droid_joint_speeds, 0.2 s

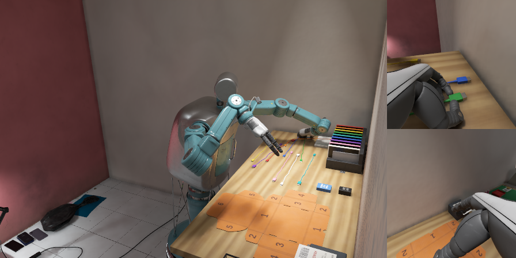R joints 107 63 -43 132 -112 114 -62, 505 -298 313, 51 35 -79, 57 -83 0, 96, tips 15 -12 123, 21 106 124, 4 106 125. L joints 103 49 -118 48 -100 109 17, 468 619 -3, -8 61 -79, 99 13 0, 4, tips 18 -33 106, 19 -60 107, 7 -44 68. Torso joints 154. Base. Camera 807 -1431 804, -47 81 -34, 87 49 -5

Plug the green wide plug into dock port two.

[0.00, 0.01, 0.01, 0.00, 0.01, -0.01, 0.00, 0.00, 0.000, 0.000, 0.000, 0.000, 0.000, 0.000, 0.000, 0.000, 0.000, 0.13, 0.05, 0.00, 0.11, -0.03, 0.11, 0.00, 0.99, 0.000, 0.000, 0.000, 0.000, 0.000, 0.000, 0.000, 0.000, -0.014, 0.000, 0.000, 0.000, 0.00]
